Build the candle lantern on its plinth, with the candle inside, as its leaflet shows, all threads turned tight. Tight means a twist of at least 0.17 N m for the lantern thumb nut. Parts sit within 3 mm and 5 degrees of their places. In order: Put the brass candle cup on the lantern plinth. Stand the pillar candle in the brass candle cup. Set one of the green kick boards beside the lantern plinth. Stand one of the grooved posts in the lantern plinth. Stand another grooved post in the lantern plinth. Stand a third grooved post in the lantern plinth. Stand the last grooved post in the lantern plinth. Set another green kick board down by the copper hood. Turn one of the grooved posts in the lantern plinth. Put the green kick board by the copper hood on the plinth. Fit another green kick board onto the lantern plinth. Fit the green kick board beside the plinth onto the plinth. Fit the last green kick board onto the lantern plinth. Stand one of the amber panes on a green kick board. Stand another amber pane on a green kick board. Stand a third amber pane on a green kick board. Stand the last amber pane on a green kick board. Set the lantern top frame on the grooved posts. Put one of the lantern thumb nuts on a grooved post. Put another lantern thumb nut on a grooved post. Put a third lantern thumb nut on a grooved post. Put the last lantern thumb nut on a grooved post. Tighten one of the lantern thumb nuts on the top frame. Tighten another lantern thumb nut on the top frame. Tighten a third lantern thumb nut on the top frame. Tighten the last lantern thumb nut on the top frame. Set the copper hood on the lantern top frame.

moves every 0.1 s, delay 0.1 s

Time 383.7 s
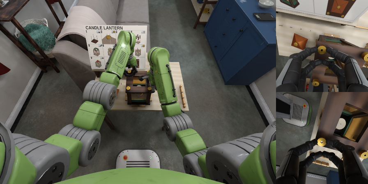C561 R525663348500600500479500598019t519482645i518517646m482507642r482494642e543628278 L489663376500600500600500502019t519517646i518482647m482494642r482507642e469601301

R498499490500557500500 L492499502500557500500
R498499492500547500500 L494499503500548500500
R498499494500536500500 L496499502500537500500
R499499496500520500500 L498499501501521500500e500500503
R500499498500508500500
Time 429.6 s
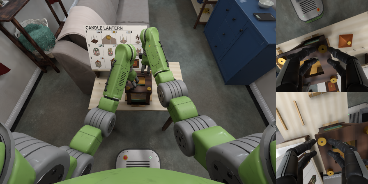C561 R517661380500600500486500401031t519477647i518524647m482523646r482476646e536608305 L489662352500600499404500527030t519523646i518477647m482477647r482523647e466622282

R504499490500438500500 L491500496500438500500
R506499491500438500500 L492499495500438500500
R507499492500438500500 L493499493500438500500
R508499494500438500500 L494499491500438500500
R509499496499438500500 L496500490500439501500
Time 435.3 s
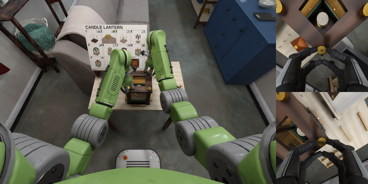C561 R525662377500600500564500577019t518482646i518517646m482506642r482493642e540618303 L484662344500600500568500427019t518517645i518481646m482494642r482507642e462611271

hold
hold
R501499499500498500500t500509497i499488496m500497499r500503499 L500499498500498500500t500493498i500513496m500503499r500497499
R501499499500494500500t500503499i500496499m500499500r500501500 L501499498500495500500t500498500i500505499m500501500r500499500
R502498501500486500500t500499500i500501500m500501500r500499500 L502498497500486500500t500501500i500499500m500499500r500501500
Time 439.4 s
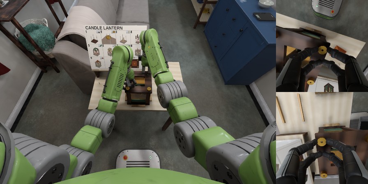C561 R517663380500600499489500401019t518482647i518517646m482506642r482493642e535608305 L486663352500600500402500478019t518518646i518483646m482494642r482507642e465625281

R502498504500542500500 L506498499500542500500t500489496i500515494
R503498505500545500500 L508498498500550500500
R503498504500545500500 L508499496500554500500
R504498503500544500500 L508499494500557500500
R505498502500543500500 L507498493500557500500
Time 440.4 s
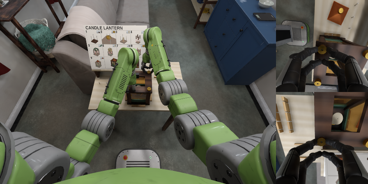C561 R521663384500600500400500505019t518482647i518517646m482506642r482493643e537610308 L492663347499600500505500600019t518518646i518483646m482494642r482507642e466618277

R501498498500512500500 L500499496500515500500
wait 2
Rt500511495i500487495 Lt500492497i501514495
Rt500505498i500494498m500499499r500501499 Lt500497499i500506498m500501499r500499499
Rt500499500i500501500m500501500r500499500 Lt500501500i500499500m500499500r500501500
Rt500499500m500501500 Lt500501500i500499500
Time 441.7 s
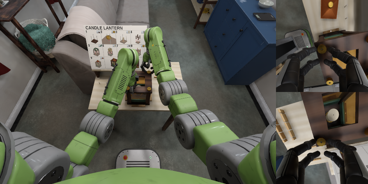C561 R522663384500600500403500523030t518476647i518522647m482515644r482485644e538611309 L492663347500600500527500596030t519523646i518477647m482485644r482515644e465617276

Rt500501500r500494502 Lm500494501
Rm500503501 Lm500496501r500504501
hold
R500499499500498500500m500501500r500499500 L500499499500498500500
R500499499500496500500 L500499499500496500500
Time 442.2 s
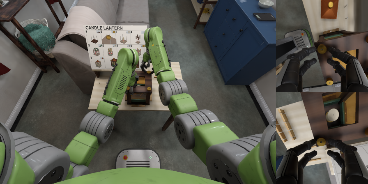C561 R522663384500600500403500523031t518476647i518523647m482522646r482478646e538611309 L492663347500600500527500596031t519523646i518476647m482477646r482523646e465617276

R499498499500486500500m500501500 L500499500500495500500
R497497499500473500500r500499500 L500498500500496500500
R495497499500466500500 L500498500500497500500
R495498499500465500500 L500500500
R496500498500476500500 L500501499
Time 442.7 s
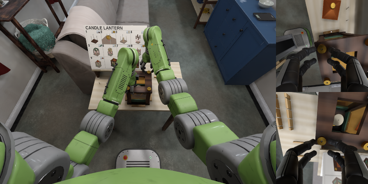C561 R521662384500600499401500484031t518476647i518523647m482523646r482477646e537609309 L492663347500600499520501598031t519523646i518476647m482477646r482523646e466617276

R498501498501489500500
hold
hold
hold
R501500499500501500500t500502500i500498500m500499500r500501500 L500499499501501500500t500499500i500502500m500501500r500499500
R501501499500502500500t500508500i500492500m500493500r500507500 L500499498501503500500t500493500i500507500m500507500r500493500
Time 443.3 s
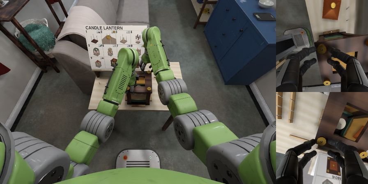C561 R520663384500600500405500468031t518476647i518523647m482523646r482476646e537609309 L492663347500600499520501598031t519523646i518476647m482477646r482523646e466617276

Rt500511500i500489500m500489500r500511500 Lt500491500i500509500m500508500r500492500
R501499498500501500500t500507498i500490497m500490498r500510498 Lt500494498i500510497m500510497r500490497
Rt500514493i500479490m500480491r500520491 Lt500488494i500522490m500520491r500480491
R500500499500503500500t500523488i500467481m500472484r500528484 L500500499500502500500t500479489i500533482m500529484r500471484
R502499499500516500500t500523488i500466481m500476486 L500499498500512500500t500477489i500534481m500525485r500475485
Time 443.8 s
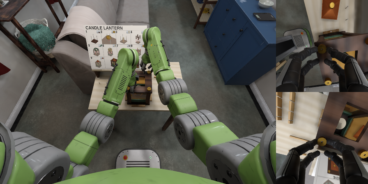C561 R520663384500600500405500470019t518483647i518518647m482510644r482490644e537610309 L492663347500600500523500597019t519517646i518482646m482489643r482511643e466617276

R505498499500529500500t500526488i500464481m500479488r500521488 L499499496500523500500t500476489i500536481m500522488r500478488
R506498499500537500500t501526487m500479488r500521488 L498499495500529500500
R506498498500538500500 L498499495500530500500
R505498497500538500500i500464480 L497499495500530500500i500536480
R505498497500536500500 L497499495500530500500
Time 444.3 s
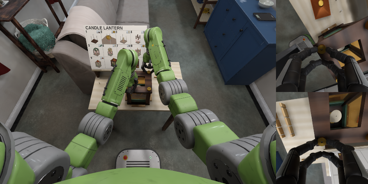C561 R522664384500600500402500518017t518484646i518517646m482505641r482495641e538611309 L491663345500600500557500582018t519516645i518482646m482495642r482505642e465616274

R503498497500523500500 L496499496500530500500
R501498498500509500500 L496499497501528500500
L498499498501518500500
hold
hold
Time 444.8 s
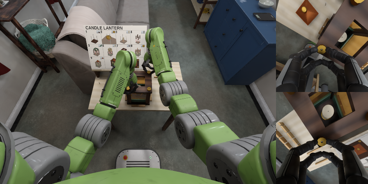C561 R524664384500600500413500550017t518484646i518517646m482505641r482495641e539612309 L490663344500600500588500548018t519516645i518482646m482495642r482505642e464614272

R501498498500512500500 L498499499500512500500
R502498496500524500500 L496499498500523500500
R503498496500529500500 L495499498500529500500
R502499496500528500500 L496499499500528500500
R501498497500519500500 L497499499500518500500
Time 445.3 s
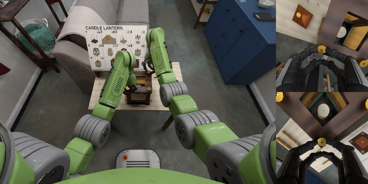C561 R525664383500600500429500570017t518483646i518517646m482505641r482495641e539613308 L488663343500600500597500523018t519516645i518482646m482495642r482505642e463612271

R500498498
L500499500500502500500
hold
hold
R500498498500511500500
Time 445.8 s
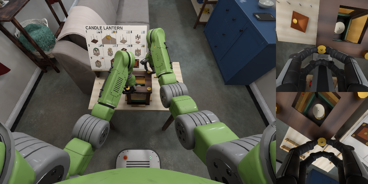C561 R525664383500600500441500581017t518483646i518517646m482505641r482495641e539614308 L488663343499600499600501507018t520516645i518482646m482495642r482505642e463612271

R501498497500520500500
R501498497500516500500
hold
hold
Rt501520491i500472486m500484491r500516491 Lt499483492i501529486m500516491r500484491
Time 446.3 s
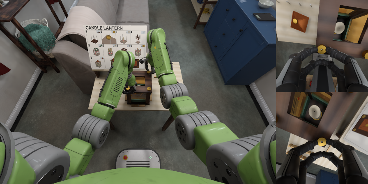C561 R526664382500600500457500590018t518483646i518517646m482505641r482495641e539615307 L488663343499600499600501507018t520516645i518482646m482495642r482505642e463612271

Rt500507498i500490497m500494498r500506498 Lt500494498i500511497m500506498r500494498
Rt500499500i500501500m500501500r500499500 Lt500501500i500499500m500499500r500501500
Rt500499500m500501500r500499500 Lt500501500i500499500m500499500r500501500
Rt500499499i500502499m500501499r500499499 Lt500502500i500499500m500499500r500501500
Rt500499500i500502500m500502500r500498500 Lt500502500i500499500m500498500r500502500
Rt501496499i500505500m500508501r500492501 Lt500506500i500495499m500492501r500508501
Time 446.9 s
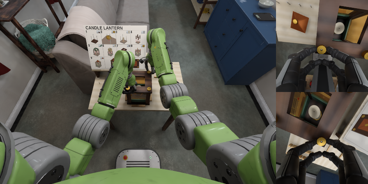C561 R526663382500600500457500590023t517480647i518519646m482507642r482492642e539615307 L488663343499600500600501506023t520518646i518479647m482492643r482507643e463612271

Rt501495499m500512503r500489503 Lt499506500i500494499m500487502r500513502
Rt501496500m500512504r500488504 Lt499504501m500487503r500513503
R500500498t500499500m500509503r500491503 Li500499501m500490503r500510503
Rt500501501m500506502r500494502 Lt500501501i500501501m500494502r500506502
Lr500504501
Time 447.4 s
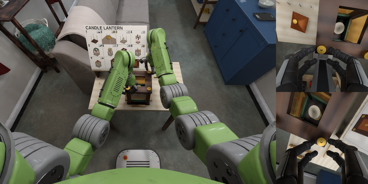C561 R526663382500600500457500590032t518475646i518524646m482521646r482479646e540615307 L488663343500600500600500506035t519524647i518474647m482478646r482522646e463612271

Li500501500
Rr500499500
R501495498m500501500 L499497499m500499501
R505478496r500499500 L497485501501498500500
R511462493e502493502 L492474504501496500500m500499500e499495507
R526461484e503496503 L478479511500493500500e496497513
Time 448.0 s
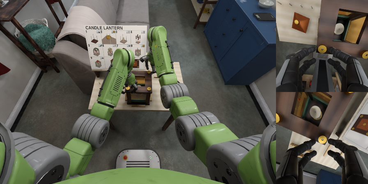C561 R527658381500600500457500590031t518476647i518524646m482524646r482476646e540614307 L487659344500600500600500508034t519525647i518475647m482475647r482524646e463611271

R541472476 L463495519499490500500
R551483472 L455511525499488500500
R555491469 L454522526500488500500
R555495468 L456531524501487500500
R555497468 L459537522501487500500
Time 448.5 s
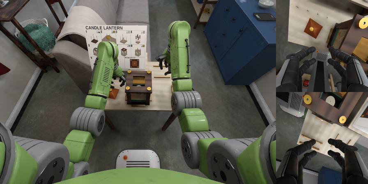C561 R549647369500600501457499590031t518476647i518524646m482524646r482476646e549613298 L467662355500600499596500526034t519525647i518475647m482475647r482525646e458611279

R555498469 L466544518501487500500
R555498469 L472548515501488500500
R555498469 L482546509502489500500
R553497470 L492538504502492500500
R547497473 L498523500
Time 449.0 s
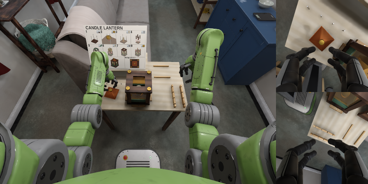C561 R577646353500600501457499590031t518476647i518524646m482524646r482476646e560612284 L453685363501600499589500546034t519525647i518475647m482475647r482525646e453619286

R538496477
R522497486
R508498494
hold
L499500499500499500500
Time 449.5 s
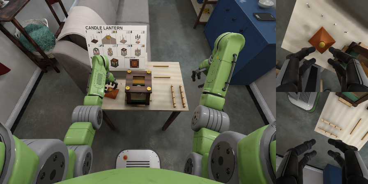C561 R590645346500600500457500590031t518476647i518524646m482524646r482476646e565610279 L453688364501600500588499548034t519525647i518475647m482475647r482525646e452622287

hold
hold
hold
hold
R499499499
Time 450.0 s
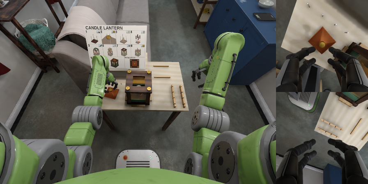C561 R590645346500600500457500590031t518476647i518524646m482524646r482476646e565610279 L453689364501600500587500549034t519525647i518475647m482475647r482525646e453622286

R498499499 L500500499
hold
hold
hold
L501512499e501497502
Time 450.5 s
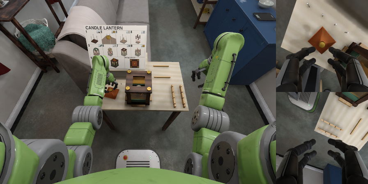C561 R590645346500600500457500590031t518476647i518524646m482524646r482476646e565610278 L453689364501600500587500549034t519525647i518475647m482475647r482525646e453622286

L502525499
L501530499
L500526499
L499515499
hold
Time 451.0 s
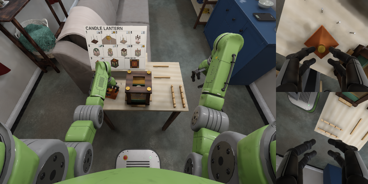C561 R590645346500600500457500590031t518476647i518524646m482524646r482476646e565610278 L454701363501600499587500549034t519525647i518475647m482475647r482525646e453624288

L500500499
hold
Lt500496500i500503500m500503500r500498500
Lt500491500i500509500m500508500r500492500
Lt500488500i500513500m500512500r500489500
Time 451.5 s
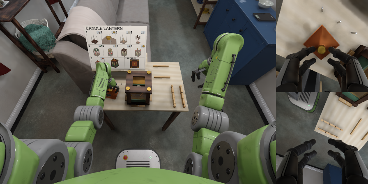C561 R590645346500600500457500590031t518476647i518524646m482524646r482476646e565610279 L454702364501600500587500549031t519523647i518476647m482476647r482524646e453624288

Lt500494500i500506500m500510500r500490500
Lt500499499i500500499m500505500r500495500
Lt500495498i500507498m500503499r500498499
Lt500489496i500516495m500510496r500491496
Lt500483494i500524491m500518492r500483492
Lt500481492i500527488m500519490r500481491
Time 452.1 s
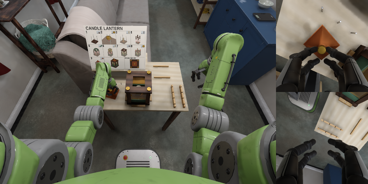C561 R590645346500600500457500590031t518476647i518524646m482524646r482476646e565610278 L454702364501600500587500549018t519516647i518482647m482489646r482512645e453624288

Lt500482492i500526488m500512493r500487493
Lt500484493i500525489m500510495r500490495
Li500523490m500509496r500491496
Lm500509496
Lt500485494
L499497498i500522491m500508496r500492496
L499489498
L500482499
R500499498 L500485499t499486494
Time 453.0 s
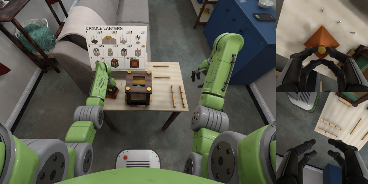C561 R590645346500600500457500590031t518476647i518524646m482524646r482476646e565610278 L453700363501600500587500549017t519515647i518482647m482494643r482506643e453624287

L500493499i500521491m500507496
hold
hold
hold
Lt501485494i500522491m500509496
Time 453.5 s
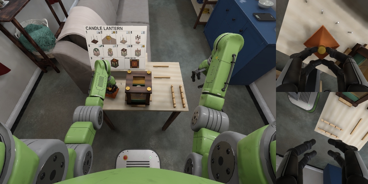C561 R590645346500600500457500590031t518476647i518524646m482524646r482476646e565610278 L453697363501600500587500549017t518515647i518482647m482494643r482506643e453623287

hold
L499499499
hold
hold
hold
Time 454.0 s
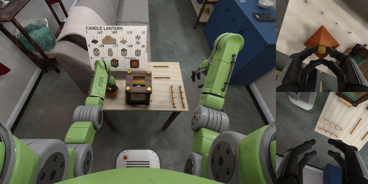C561 R590645346500600500457500590031t518476647i518524646m482524646r482476646e565610278 L453697363501600500587500549017t519515647i518482647m482494643r482506643e453623287

L500483499500506500500
L500466499500513500500
L500452500500519500500
L500448498499522500500
L500443499498524500500
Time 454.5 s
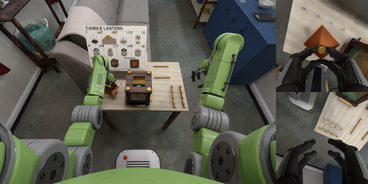C561 R590645346500600500457500590031t518476647i518524646m482524646r482476646e565610278 L453686363501600500594499534017t519515647i518482647m482494643r482506643e453620286

L501443499498524500500
L507445499498524500500
L517449498497523500500
L530456498497523500500
L541463498498524500500
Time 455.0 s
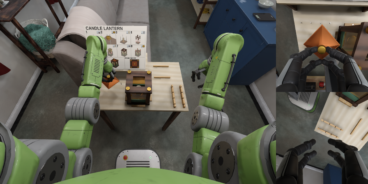C561 R590645346500600500457500590031t518476647i518524646m482524646r482476646e565610278 L457658363500600497600500494017t519515647i518482647m482494643r482506643e454606288

L549471497498524500500
L552477496498523500500
L554484496498523500500
L553490497499523500500
L552497497499523500500e526495509
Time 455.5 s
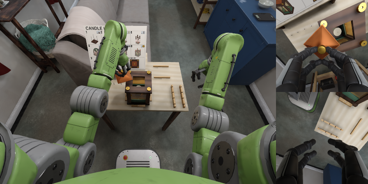C561 R590645346500600500457500590031t518476647i518524646m482524646r482476646e565610278 L481645362498600494588499453017t519515647i518482647m482494643r482506643e464594292

L548505497499521500500e524501509
L533513497500516500500
L516518498500510500500
L504514498500505499500
hold
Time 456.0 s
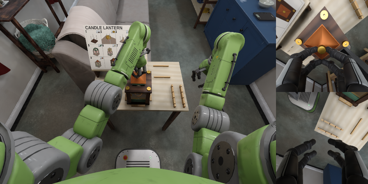C561 R589644346500600500457500590031t518476647i518524646m482524646r482476646e564610278 L501648361494600494569499428017t519515647i518482647m482494643r482506643e474594294

hold
L499499498
hold
hold
L499499497500500501500
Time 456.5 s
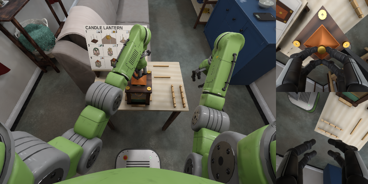C561 R590644346500600500457500590031t518476647i518524646m482524646r482476646e565610278 L502649361495600494568499426017t519515647i518482647m482494643r482506643e475595294

L498498496
hold
hold
hold
hold
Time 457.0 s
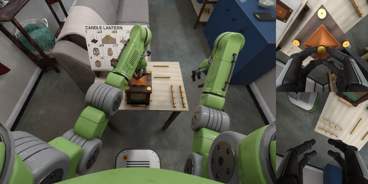C561 R590644346500600500457500590031t518476647i518524646m482524646r482476646e565610278 L502649361494600494568499427017t519515647i518482647m482494643r482506643e475595294

hold
L498499498
L498499498500500501500
hold
L499501498
L499504499
L499506499
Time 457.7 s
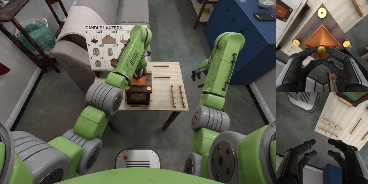C561 R590644346500600500457500590031t518476647i518524646m482524646r482476646e564610278 L501649360493600493568500426017t519515647i518482647m482494643r482506643e475595294

L500504500
L501503501
L500502500502500498500
L498503498503500496500
L496505495504500495500
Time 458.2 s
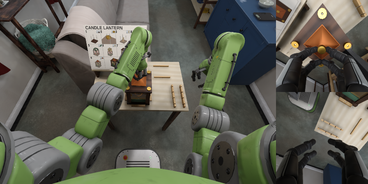C561 R590644346500600500457500590031t518476647i518524646m482524646r482476646e564610278 L502652361494600494568500426017t519515647i518482647m482494643r482506643e475596294

L495505494504500495500
L496503496503500497500
hold
hold
hold
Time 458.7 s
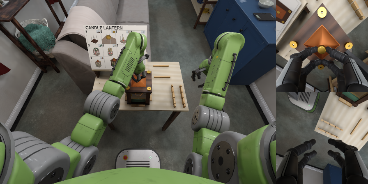C561 R590644346500600500457500590031t518476647i518524646m482524646r482476646e565610279 L501654360500600499568500427017t519515647i518482647m482494643r482506643e472601290

hold
hold
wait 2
L498499498
L498500498
hold
